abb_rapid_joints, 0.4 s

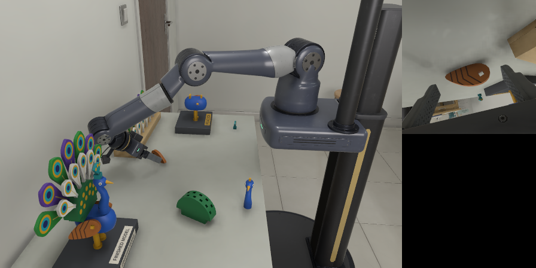R joints -21 95 21 -22 106 -26, 565 108 803, -48 -56 -67, 75 -66 1, 92. Torso joints 576. Base. Camera 297 1065 1392, 8 -88 -46, -100 -9 0
MoveAbsJ [-20.8,95.0,21.1,-21.8,106.4,-25.7], vmax, fine, tool0;
g_MoveTo 92.0;
Set_torso [576.3];
Set_base [0.0,0.0,0.0];

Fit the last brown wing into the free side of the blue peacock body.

MoveAbsJ [-17.2,74.8,54.4,-14.4,73.6,-24.5], vmax, fine, tool0;
Set_base [0.2,0.1,0.0];
